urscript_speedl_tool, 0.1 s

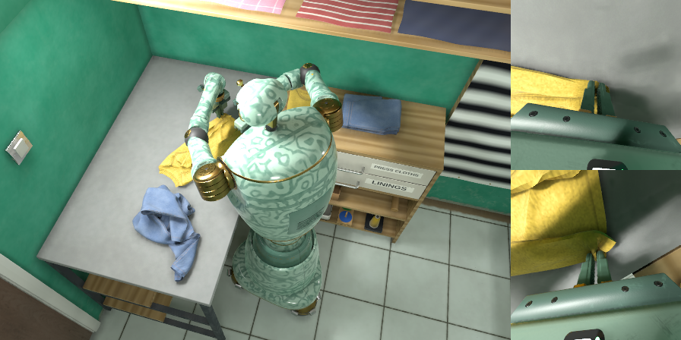R -73 1485 1145, -4 100 3, 68 1 74, 7. L -199 1484 1256, 1 100 1, 68 -1 74, 7. Base. Camera 1501, -2 84 54, 100 2 0

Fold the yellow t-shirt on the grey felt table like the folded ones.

speedl(in_tool([0.000, 0.000, 0.000, 0.00, 0.00, 0.00]), a=5) # right
rq_move(242) # right
speedl(in_tool([0.000, 0.000, 0.000, 0.00, 0.00, 0.00]), a=5) # left
rq_move(251) # left
set_base([0.000, 0.000, 0.00])
